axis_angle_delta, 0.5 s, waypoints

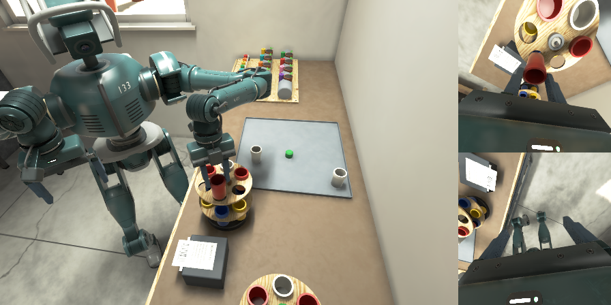R 398 -124 333, 0 0 -100, 0 -100 0, 110. L 472 190 246, 19 -3 -98, 13 99 0, 45. Base. Camera 905 37 777, -66 30 -69, 46 88 -6

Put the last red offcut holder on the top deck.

right position: 0.0 0.0 0.0
left position: 0.0 0.0 -3.5; gripper: 3.2
base: 0.0 0.0 0.0
